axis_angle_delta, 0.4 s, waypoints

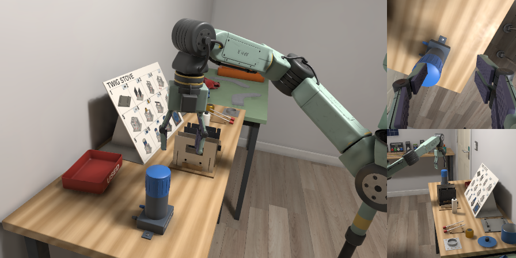R 706 -100 209, 2 0 -100, -100 -6 -2, 72. Camera 752 477 514, -11 -90 -41, -99 8 10

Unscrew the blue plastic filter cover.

position: 4.6 3.7 -0.2; rotation: -0.02 0.12 -0.99 9.2
